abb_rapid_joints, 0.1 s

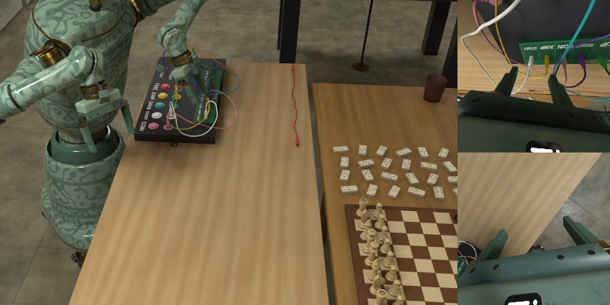R joints 137 82 -90 115 -136 127 -172, 489 -444 992, 32 -12 -94, -38 -92 -1, 110. L joints 138 10 -112 112 109 -82 125, 525 2 887, 44 0 -90, 0 100 0, 60. Torso joints 156. Base. Camera 1235 -1400 1840, -31 73 -60, 92 40 1
T_ROB_R: MoveAbsJ [136.8,82.3,-90.2,114.6,-136.4,127.3,-172.2], vmax, fine, tool0;
T_ROB_R: g_MoveTo 110.0;
T_ROB_L: MoveAbsJ [138.3,10.4,-111.7,111.6,108.9,-81.7,125.0], vmax, fine, tool0;
T_ROB_L: g_MoveTo 60.3;
Set_torso [155.5];
Set_base [0.0,0.0,0.0];

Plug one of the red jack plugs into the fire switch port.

T_ROB_L: MoveAbsJ [137.6,20.2,-107.1,107.9,121.7,-85.2,101.9], vmax, fine, tool0;
Set_base [0.0,-0.1,0.0];
